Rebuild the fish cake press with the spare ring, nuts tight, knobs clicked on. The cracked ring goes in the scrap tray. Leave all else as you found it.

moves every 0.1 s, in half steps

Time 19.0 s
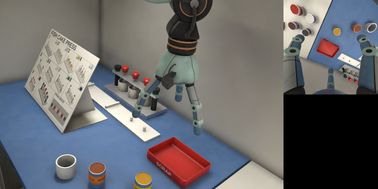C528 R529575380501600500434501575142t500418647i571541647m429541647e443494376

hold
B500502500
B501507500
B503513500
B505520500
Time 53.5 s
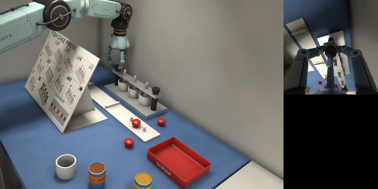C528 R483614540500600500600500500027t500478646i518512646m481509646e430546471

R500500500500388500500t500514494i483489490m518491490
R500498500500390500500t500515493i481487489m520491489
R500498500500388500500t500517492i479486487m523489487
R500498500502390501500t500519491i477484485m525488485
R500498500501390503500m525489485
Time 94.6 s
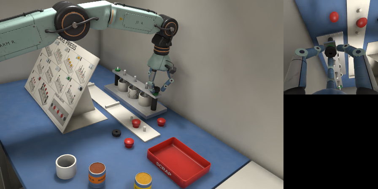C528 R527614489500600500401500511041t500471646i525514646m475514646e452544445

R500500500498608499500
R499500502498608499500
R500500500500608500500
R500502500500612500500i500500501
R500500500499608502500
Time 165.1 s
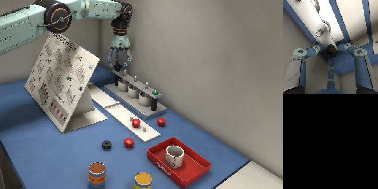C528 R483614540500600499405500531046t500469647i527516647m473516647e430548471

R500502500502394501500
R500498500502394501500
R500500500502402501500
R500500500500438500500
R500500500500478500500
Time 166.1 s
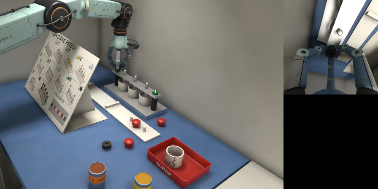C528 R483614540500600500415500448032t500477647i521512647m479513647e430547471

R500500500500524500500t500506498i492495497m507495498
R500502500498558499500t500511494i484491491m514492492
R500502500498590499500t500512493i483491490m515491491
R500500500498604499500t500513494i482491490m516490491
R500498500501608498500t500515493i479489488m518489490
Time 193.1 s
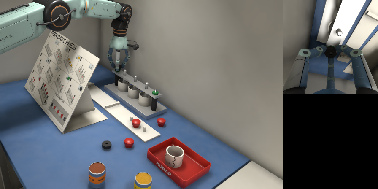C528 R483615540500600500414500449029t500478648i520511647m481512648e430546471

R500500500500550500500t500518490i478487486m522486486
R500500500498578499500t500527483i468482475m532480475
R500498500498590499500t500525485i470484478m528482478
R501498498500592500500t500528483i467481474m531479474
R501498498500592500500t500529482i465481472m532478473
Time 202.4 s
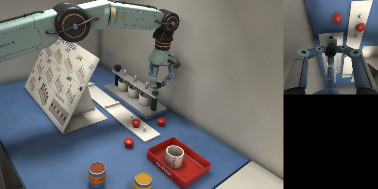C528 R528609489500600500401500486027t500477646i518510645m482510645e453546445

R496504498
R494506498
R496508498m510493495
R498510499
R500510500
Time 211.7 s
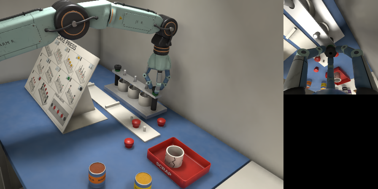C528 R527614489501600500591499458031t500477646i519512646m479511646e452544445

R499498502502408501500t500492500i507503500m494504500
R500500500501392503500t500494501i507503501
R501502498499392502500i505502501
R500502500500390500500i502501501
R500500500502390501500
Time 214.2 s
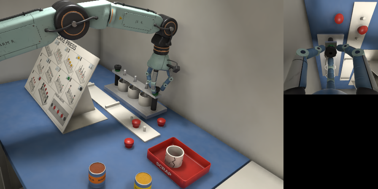C528 R527614489501600500402500481033t500477647i521512647m478513647e452544445

R500500500500512500500t500503499i495498498m504498498
R500500500500524500500t500508496i490494494m510494494
R498500499500558500500t500515492i481489488m518489489
R498500499500592500500t500519490i476487485m522487487
R500498500500606500500i477487487
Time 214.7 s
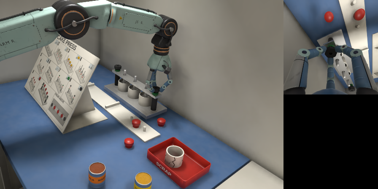C528 R527614489501600500406500533026t500479645i518510645m481510645e452544445

R500498500500610500500
R498498499500612500500i478487487
R498498499499612502500
R498498499497610501500
R498498499498608499500
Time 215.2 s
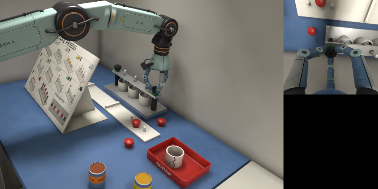C528 R527614489500600500482500598026t500479645i518510645m482510645e452545445

R497498501500610500500
R497498501500610500500
R500498500498610499500
R499498502498610499500
R499498502500610500500
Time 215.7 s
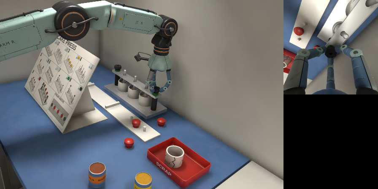C528 R527614489500600500576500565026t500479645i518510645m481510645e452545445

R500498500500612500500
R500498500500612500500
R499498502498610499500
R499498502498608499500
R500498500500600500500
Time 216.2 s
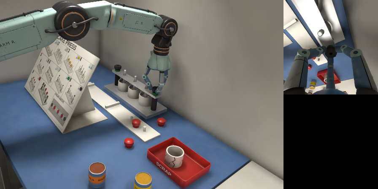C528 R527614489500600500594500466026t500479645i518510645m481510645e452545445

R500498500500562500500
R500498500500522500500i478486486m520489489
hold
hold
R500498500500498500500t500514494i483489491m516492492
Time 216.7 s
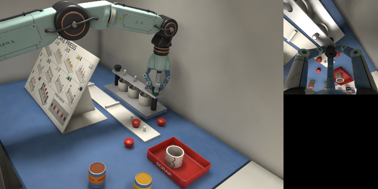C528 R527614489500600500586500450026t500479645i518510645m481510645e452544445

R500498500500496500500t500505498i494496497m506497498
R500498500500488500500t500499500i501500500m499500500
R500498500500476500500t500497500i503501500m498502500
R500498500500442500500t500495500i504502500m496503500
R498500499500408500500t500493500i507504500m494505500
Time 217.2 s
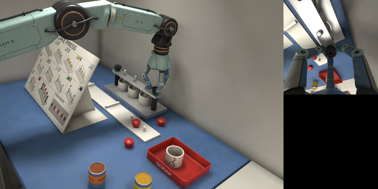C528 R527614489500600500598500481034t500474646i522512646m478512646e452544445

R498500499502392501500m494505501
R500500500502390501500t500496501i504503501m496503501
R500500500500390500500
R500500500500392500500
R500500500500390500500
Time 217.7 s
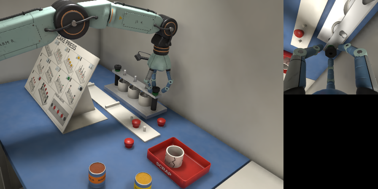C528 R527614489500600500565500576046t500469647i527516647m473516646e452543445

R500500500500392500500
R500500500500392500500
R500500500500388500500
R500500500502388501500
R500500500502392501500
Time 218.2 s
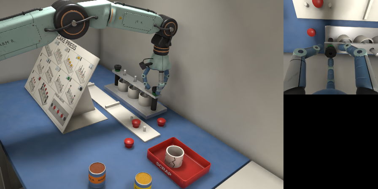C528 R527614489500600500477500597046t500469647i527516647m473516646e452543445

R500500500500392500500
R499500502500388500500
R499500502500388500500
R500500500500390500500
R500500500500390500500
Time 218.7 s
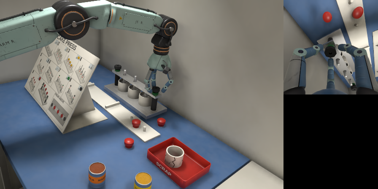C528 R527614489500600500402500519046t500469647i527516647m473516646e452544445

R500500500502398501500
R500500500502438501500
R501500498500480500500
hold
hold
Rt500506500i495497500m505497500
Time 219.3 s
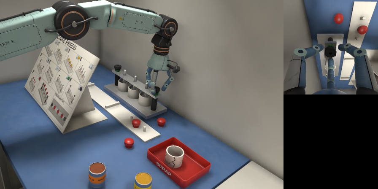C528 R527614489500600500402500480046t500469647i527516647m473516646e452544445

R500500500500504500500t500512500i490494500m510494500
R500500500500512500500i490494500m510494500
R500500500500524500500t500505498i493496498m507496498
R500500500500558500500t500510494i488493493m512493493
R498502499498592499500t500518490i479488486m520488487
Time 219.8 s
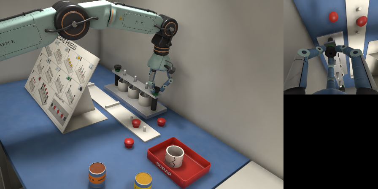C528 R527614489500600500401500515028t500477646i519510646m482511646e452544445

R500500500498606499500t500519490i478488486m521487486
R500498500500608500500t500518491m520487487
R500498500500612500500i478490488
R500498500498610499500
R500498500498610499500t500517492m519486488
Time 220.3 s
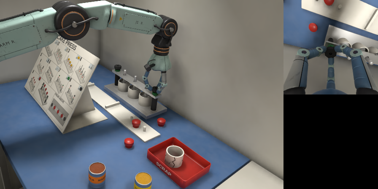C528 R527614489500600500462500593026t500478645i519509645m482511645e452544445

R500498500500608500500
R500498500500610500500
R500498500500610500500
R498498499498612499500i478491487m519486488
R498498499498610499500
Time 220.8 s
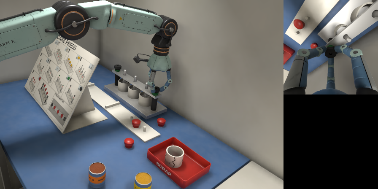C528 R527614489500600500552500585026t500478645i518509645m482511645e452544445

R500498500500612500500
R500498500500610500500
R499498497500610500500
R498498499500612500500
R498498499498610499500
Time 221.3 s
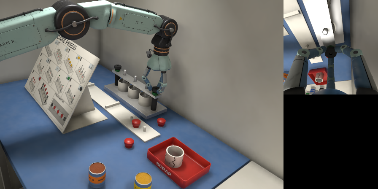C528 R527615489500600500599500486026t500478645i518510645m482511645e452544445

R498498499498602499500m519485488
R498498499500564500500
hold
R498496499500504500500
Ri477491487
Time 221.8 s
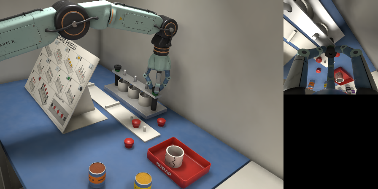C528 R527615489500600500586500449026t500478645i518510645m482511645e452544445

hold
Rt500513494i483493491m515488491
R498498499500496500500t500504499i494497498m505496498
R500498500500494500500t500499500i501500500m499501500
R500498500500490500500t500497500i503501500m498502500
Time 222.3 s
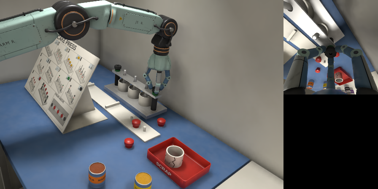C528 R527614489501600500588500452030t500477646i519511646m480512646e452544445

R500498500500476500500t500495500i504502500m496502500
R500498500500442500500t500493500i507504500m494504500
R500500500502408501500i506504501m494503501
R500502500501394503500m496502501
R501500498500388500500
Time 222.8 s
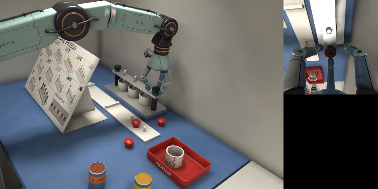C528 R527614489500600500597500523045t500469646i526515646m474515646e452545445

R500502500500390500500
R498500499500392500500
R498500499500392500500
R500498500502392501500
R500500500502390501500
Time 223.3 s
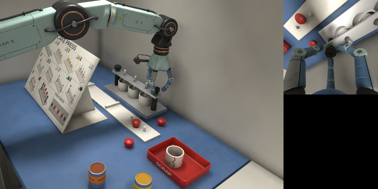C528 R527614489500600500529500596045t500469646i526515646m474515647e452544445

R500500500500392500500
R500500500500390500500
R500500500500390500500
R500500500500392500500
R500500500500390500500
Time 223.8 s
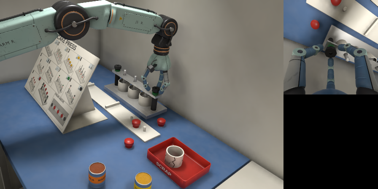C528 R527614489500600500431500573045t500469646i526515646m474515647e452544445

R500500500500390500500
R500500500502392501500
R500500500502390501500
R500500500500398500500
R499500502500436500500
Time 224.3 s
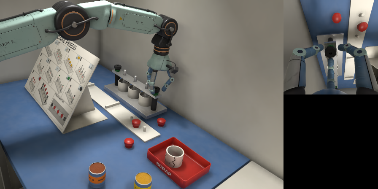C528 R527614489500600500401500484045t500469646i526515646m474515647e452544445

hold
hold
hold
Rt500511500i490494500m510494500
R500500500500504500500
R500500500500512500500t500511501
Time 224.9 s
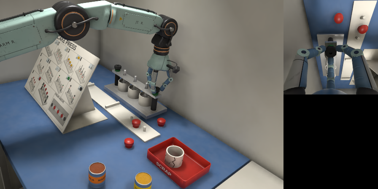C528 R527614489500600500401500483030t500477647i520512647m481511647e452544445

R500500500500524500500t500503498i495497497m506497497
R500502500500558500500t500509495i486492492m513492492
R500502500500590500500t500512493i483491490m516490490
R500500500498604499500t500513494i481491490m516490491
R500498500498610499500t500514493i479490489m518489489
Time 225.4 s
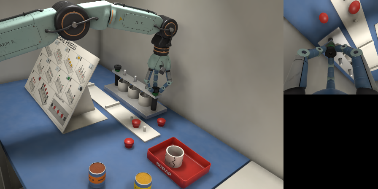C528 R527615489500600500415500553027t500478645i520510646m482511646e452544445

R500498500500610500500t500516492i477489487m520487487
R500498500500608500500t500517492i476489487m521486487
R500498500498610499500
R500498500498610499500
R500498500500610500500
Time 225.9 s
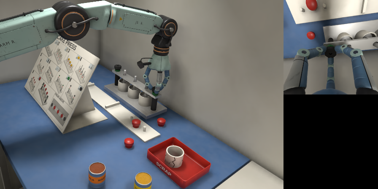C528 R527615489500600500502500600026t500478645i519509645m482510645e452544445

R500498500500610500500
R500498500500612500500
R500498500500610500500
R500498500500610500500
R500498500498610499500
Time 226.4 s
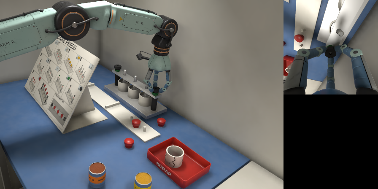C528 R527615489500600500588500547026t500478645i519510645m482510645e452544445

R498498499498610499500
R498498499500610500500
R500498500500610500500
R500498500500602500500
R498498499500564500500
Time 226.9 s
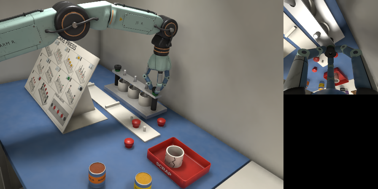C528 R527615489500600500589500453026t500478645i519510645m482510646e452545445

hold
Rt500515493i480491489m518488489
Rt500516492i478491488m520487488
Rt500513494i482492491m516489491
R500498500t500505498i494497497m506496497
R500498500500496500500t500499500i501500500m499500500
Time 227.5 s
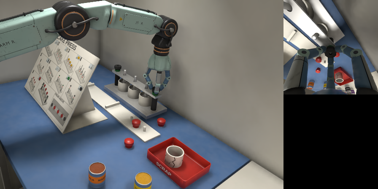C528 R527615489500600500587500451028t500478646i519510646m481511646e452544445

R500498500500490500500t500497500i503501500m498502500
R500498500500478500500t500495500i504502500m496502500
R500500500500442500500t500492500i507504500m493505500
R500500500500408500500t500493501i505504501
R500500500500394500500t500496501m496503501
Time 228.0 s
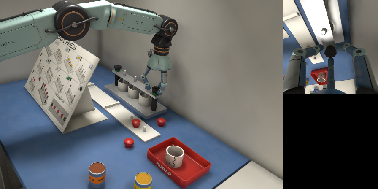C528 R527614489501600500600499502044t500469646i526514646m474515646e452544445

R500500500502390501500
R500500500501392503500i501501500
R500500500500390500500
R500502500500390500500
R498500499500392500500
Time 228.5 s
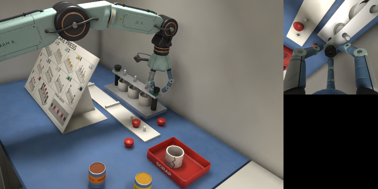C528 R527614489500600500550500587046t500469647i527515646m473516647e452545445

R500502500500390500500
R500498500502390501500
R500500500502392501500
R500500500500390500500
R500500500500390500500
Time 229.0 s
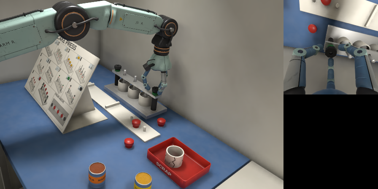C528 R527614489500600500449500586046t500469647i527515646m474516647e452545445

R500500500500390500500
R500500500500392500500
R500500500502392501500
R500500500502392501500
R500500500500400500500
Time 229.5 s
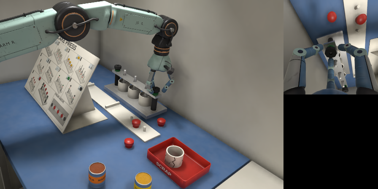C528 R527614489500600500400500501046t500469647i527515646m474516647e452545445

R500500500500436500500
hold
hold
hold
Rt500512500i490494500m511493500
R500500500500504500500
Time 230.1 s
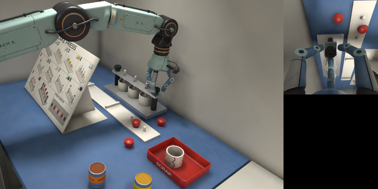C528 R527614489500600500401500483043t500471647i526515647m475515647e452545445

R500500500500510500500t500512500i490494500m510494500
R500500500500522500500t500503500i495497500m501499499
R500500500500550500500t500512494i485492492m516490491
R500500500500578500500t500522488i473486482m528482481
R500500500498590499500t500519490i476488485m524484485
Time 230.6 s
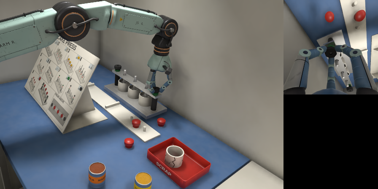C528 R527615489500600500404500529026t500480646i519510646m483513647e452545445

R500498500498592499500i476488486m523483485
R500498500500592500500t500520490i474488485m523481484
R500498500500592500500i473488484
R500498500498584499500t500523488i470487481m525478481
R500498500498576499500t500525485i466486477m528476477
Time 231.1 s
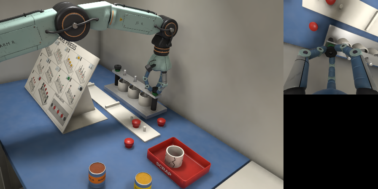C528 R528615489500600500456500590026t500479646i521508646m485514646e452545445

R498498499500572500500t500528483i463486474m529474474
R498498499500570500500m527473475
R498498499500570500500i462488474m526472475
R498496499500568500500i460488473m526470475
R496496500500552500500t500529483i459489473m525469475
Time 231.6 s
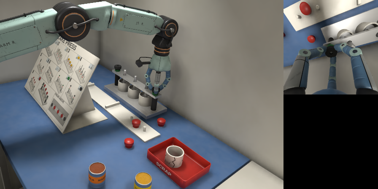C528 R528615489500600500513500599026t500480646i522506646m488515646e452545445

R496496500500536500500i459491473m524468475
R496496500500528500500t501528483m523467475
R498498499500492500500t501528483i458492473m522466475
Rt501528483i458493473m522465474
hold
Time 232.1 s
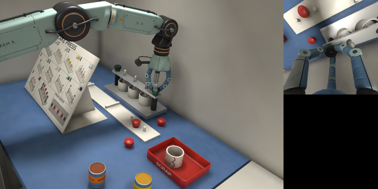C528 R528615489500600500521500598025t500480646i521507646m487514646e452545445

hold
Rt501529483i459492473m523465474
Rt501518491i472492485m517476486
Rt500503499i495499499m503496499
R500496500t500498500i501501500m499501500
Rt500496500i503502500m497502500
R498496499t500492499i505505499m491503499
R500490500t500482499i513512499m480507499
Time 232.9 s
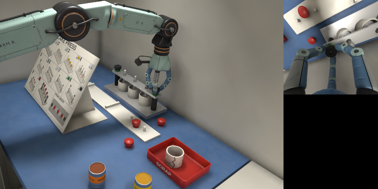C528 R528614489500600500522500597034t500475646i525509647m484517646e452545445

R501480498t500486500i510511500m481504500
R502460496500498500500i506508500m487502500
R507452483500490500500m496499500
R516472457500476500500
R523502434500464500500m500499500
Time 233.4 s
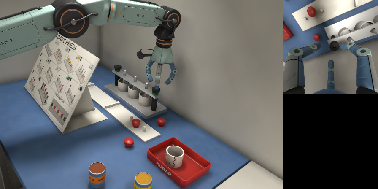C528 R529606486501600500517500599062t500461646i533519646m466521646e453541443

R527542423500458500500
R524572430500460500500
R517594453499472502500
R509598473500484500500
R505580489
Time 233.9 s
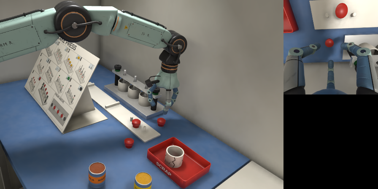C528 R534623469500600500484500599062t500461646i533519646m466520646e457543436

R502552496
R500524500
R499504502500500500500
hold
R500500500
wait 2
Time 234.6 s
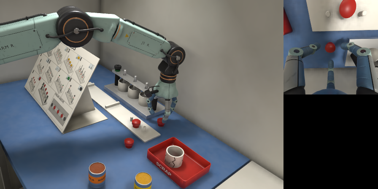C528 R535632468500600500483500599062t500461646i533519646m466520646e458546436

R501518498t500503500i497499500m502498500
R503536497t500511500i490494500m510494500
R503534497t500511500
R502520501t500511500i490494500m510494500
R500510500t500511500i490494500m510494500
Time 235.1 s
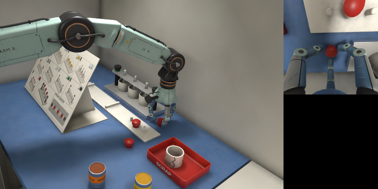C528 R535639468500600500483500599040t500472646i524514646m475514646e459550436

Rt500506500i496498500m505497500
Rt500504499i495497498m505497498
Rt500506497i490494495m509495495
Rt500510495i486492493m513492493
R500496500i487493494
